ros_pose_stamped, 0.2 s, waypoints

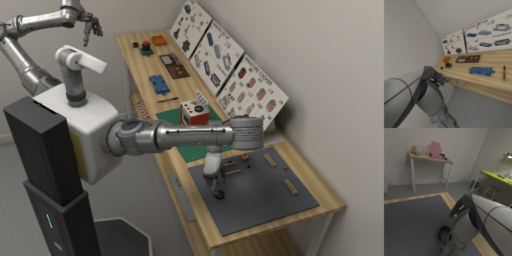R 302 -473 54, 5 -34 -94, -99 -16 0, 29, tips 15 19 122, 16 82 124, 7 47 80, -11 43 71. L 465 380 378, 0 0 -100, -95 -32 0, 104, tips 9 10 133, 25 -112 135, 6 -113 135, -11 -113 131. Base. Camera -575 -926 1148, 64 44 -63, 59 -81 3
right_pose: {position: {x: 0.3018, y: -0.4727, z: 0.0542}, orientation: {x: 0.751, y: -0.637, z: 0.134, w: 0.115}}
right_gripper: {position: 0.0290}
right_thumb: {thumb_x: 0.0146, thumb_y: 0.0193, thumb_z: 0.1221}
right_index: {index_x: 0.0164, index_y: 0.0820, index_z: 0.1236}
right_middle: {middle_x: 0.0067, middle_y: 0.0471, middle_z: 0.0801}
right_ring: {ring_x: -0.0106, ring_y: 0.0434, ring_z: 0.0713}
left_pose: {position: {x: 0.4651, y: 0.3796, z: 0.3782}, orientation: {x: -0.811, y: 0.585, z: 0.000, w: 0.000}}
left_gripper: {position: 0.1037}
left_thumb: {thumb_x: 0.0088, thumb_y: 0.0099, thumb_z: 0.1331}
left_index: {index_x: 0.0249, index_y: -0.1125, index_z: 0.1348}
left_middle: {middle_x: 0.0065, middle_y: -0.1126, middle_z: 0.1353}
left_ring: {ring_x: -0.0114, ring_y: -0.1133, ring_z: 0.1313}
base: {forward: 0.0000, left: 0.0000, turn_left: 0.000}

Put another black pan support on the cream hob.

right_pose: {position: {x: 0.3016, y: -0.4723, z: 0.0509}, orientation: {x: 0.749, y: -0.638, z: 0.133, w: 0.115}}
right_gripper: {position: 0.0291}
right_thumb: {thumb_x: 0.0150, thumb_y: 0.0190, thumb_z: 0.1221}
right_index: {index_x: 0.0161, index_y: 0.0819, index_z: 0.1236}
right_middle: {middle_x: 0.0067, middle_y: 0.0471, middle_z: 0.0802}
right_ring: {ring_x: -0.0106, ring_y: 0.0432, ring_z: 0.0707}
